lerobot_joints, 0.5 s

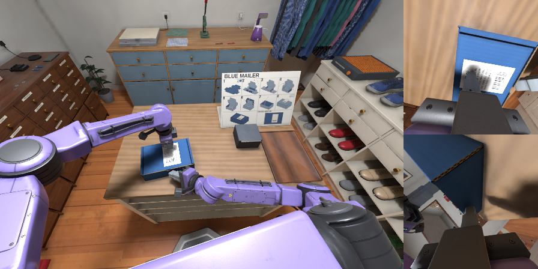R joints 18 40 113 125 -22 46 -30, 411 29 918, 65 62 -44, -57 3 -82, 0. L joints 95 13 68 76 -57 -83 -7, 542 20 942, 2 0 -100, -100 4 -2, 0. Torso joints 827. Base. Head -16 52. Camera 122 -21 1536, 59 -17 -79, -27 -96 0
{"right_j1.pos": 17.7, "right_j2.pos": 40.2, "right_j3.pos": 112.8, "right_j4.pos": 124.8, "right_j5.pos": -22.2, "right_j6.pos": 45.6, "right_j7.pos": -30.0, "right_grip.pos": 0, "left_j1.pos": 94.8, "left_j2.pos": 12.9, "left_j3.pos": 67.9, "left_j4.pos": 76.5, "left_j5.pos": -57.0, "left_j6.pos": -83.4, "left_j7.pos": -7.1, "left_grip.pos": 0, "t1.pos": 827.2, "forward.pos": 0.0, "left.pos": 0.0, "turn_left.pos": 0.0, "pan.pos": -15.7, "tilt.pos": 52.0}

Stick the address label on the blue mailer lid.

{"right_j1.pos": 17.8, "right_j2.pos": 39.9, "right_j3.pos": 112.9, "right_j4.pos": 124.2, "right_j5.pos": -22.0, "right_j6.pos": 45.4, "right_j7.pos": -30.1, "right_grip.pos": 0, "left_j1.pos": 96.9, "left_j2.pos": 17.7, "left_j3.pos": 66.1, "left_j4.pos": 91.4, "left_j5.pos": -60.9, "left_j6.pos": -80.6, "left_j7.pos": 1.8, "left_grip.pos": 0, "t1.pos": 828.5, "forward.pos": -0.1, "left.pos": 0.0, "turn_left.pos": 0.0, "pan.pos": -15.7, "tilt.pos": 52.0}
